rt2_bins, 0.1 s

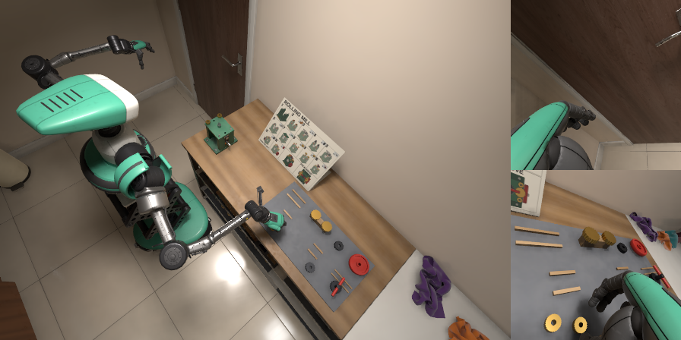R 363 -611 82, -1 0 -100, 70 -72 -1, 35, tips 15 22 124, 23 72 125, 7 72 125, -10 40 66, -21 40 59. L 384 484 258, 18 11 -98, -85 -48 -21, 96, tips 15 12 123, 21 -106 124, 4 -106 125, -13 -107 122, -28 -104 102. Base. Camera 41 -734 1187, 35 31 -88, 76 -64 7

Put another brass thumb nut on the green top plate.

0 128 127 126 128 128 128 160 128 128 128 128 128 128 128 128 128 128 128 128 128 128 128 128 128 128 128 128 128 0 128 128 128 128 128 128 128 128 128 128 128 128 128 128 128 128 128 128
